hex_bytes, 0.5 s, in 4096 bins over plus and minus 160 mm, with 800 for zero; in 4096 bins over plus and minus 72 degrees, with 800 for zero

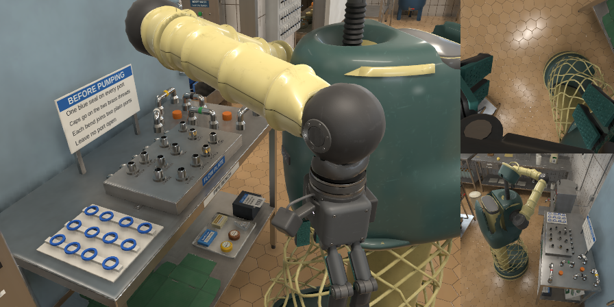R 109 425 374, 0 100 0, -18 0 98, 112. Base. Camera 750, -3 51 86, 100 6 0

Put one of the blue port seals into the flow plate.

800800800800800800002800800632
